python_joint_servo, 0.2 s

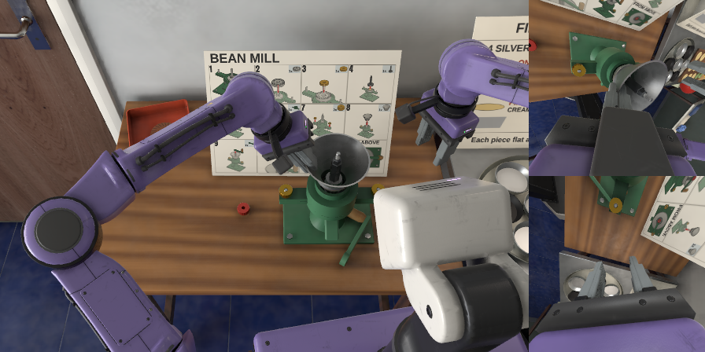R joints 157 40 36 109 -18 -94 141, 447 -222 231, -1 -1 -100, 95 30 -1, 44. L joints 120 37 75 101 -24 -79 70, 458 17 227, -8 -48 -87, -14 -86 49, 5. Torso joints 628. Base. Camera -34 160 979, 54 -6 -84, -16 -99 -3
right.servo_j([2.745, 0.696, 0.620, 1.910, -0.312, -1.641, 2.462])
right.gripper.move(0.044)
left.servo_j([2.101, 0.645, 1.305, 1.769, -0.423, -1.373, 1.216])
left.gripper.move(0.005)
torso.move(0.628)
base.move(0.000, 0.000, 0.000)

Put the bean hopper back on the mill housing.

left.servo_j([2.094, 0.651, 1.300, 1.781, -0.435, -1.357, 1.209])
left.gripper.move(0.000)
